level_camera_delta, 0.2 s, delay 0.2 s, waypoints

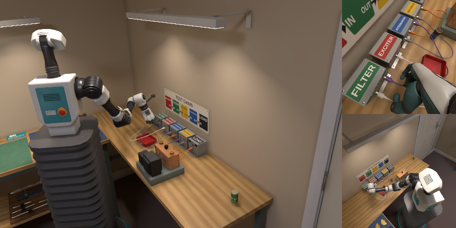R -198 909 1888, 5 83 56, 50 47 -73, 25, tips 16 19 107, 16 74 108, 6 43 74, -10 40 66, -21 39 60. Base. Camera 997, -3 41 91, 100 6 0

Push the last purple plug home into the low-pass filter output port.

R456424472505498496501t500500501i500500500m500500500r500500499l500500500 B501500500
